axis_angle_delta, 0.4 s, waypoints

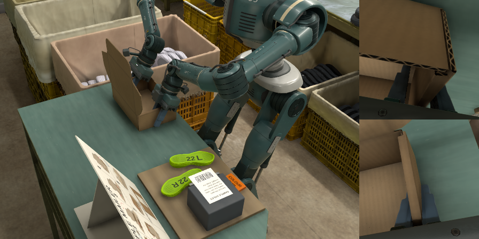R 447 -219 23, 56 -2 -83, -1 -100 1, 9. L 447 6 24, 46 1 -89, 1 100 2, 27. Base. Camera 972 1055 966, -40 -67 -62, -87 50 2

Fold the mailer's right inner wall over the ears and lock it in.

right position: 0.2 -0.4 -0.6; rotation: -0.85 -0.24 -0.48 3.0; gripper: 0.1
left position: -1.2 0.7 5.9; rotation: 0.46 -0.48 -0.75 1.1; gripper: 3.2
base: 0.0 0.0 0.0
